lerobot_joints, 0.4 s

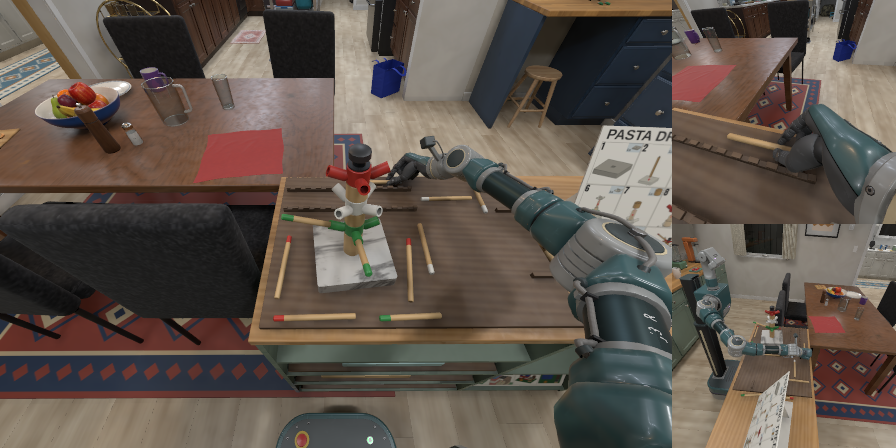R joints 70 41 -80 59 112 -34 11, 729 -166 26, 1 64 -76, 100 -1 1, 0, tips 16 35 124, 16 56 126, 7 45 64, -10 42 58, -22 41 52. Torso joints 619. Base. Head 0 50. Camera 131 -3 535, 64 0 -77, 0 -100 0
{"j1.pos": 69.9, "j2.pos": 41.1, "j3.pos": -79.9, "j4.pos": 58.5, "j5.pos": 112.4, "j6.pos": -33.5, "j7.pos": 10.9, "grip.pos": 0, "thumb_x.pos": 16.4, "thumb_y.pos": 35.4, "thumb_z.pos": 124.4, "index_x.pos": 16.0, "index_y.pos": 56.3, "index_z.pos": 125.8, "middle_x.pos": 6.8, "middle_y.pos": 44.5, "middle_z.pos": 64.4, "ring_x.pos": -10.5, "ring_y.pos": 41.7, "ring_z.pos": 57.5, "little_x.pos": -21.8, "little_y.pos": 41.2, "little_z.pos": 52.1, "t1.pos": 618.5, "forward.pos": 0.0, "left.pos": 0.0, "turn_left.pos": 0.0, "pan.pos": 0.0, "tilt.pos": 50.0}

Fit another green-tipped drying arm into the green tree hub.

{"j1.pos": 69.1, "j2.pos": 42.7, "j3.pos": -77.0, "j4.pos": 52.9, "j5.pos": 117.9, "j6.pos": -38.8, "j7.pos": 1.6, "grip.pos": 0, "thumb_x.pos": 15.1, "thumb_y.pos": 44.4, "thumb_z.pos": 121.8, "index_x.pos": 17.1, "index_y.pos": 48.2, "index_z.pos": 122.9, "middle_x.pos": 6.8, "middle_y.pos": 44.0, "middle_z.pos": 64.5, "ring_x.pos": -10.7, "ring_y.pos": 41.9, "ring_z.pos": 57.4, "little_x.pos": -21.2, "little_y.pos": 40.8, "little_z.pos": 52.6, "t1.pos": 617.6, "forward.pos": 0.0, "left.pos": 0.0, "turn_left.pos": 0.0, "pan.pos": -0.2, "tilt.pos": 50.0}
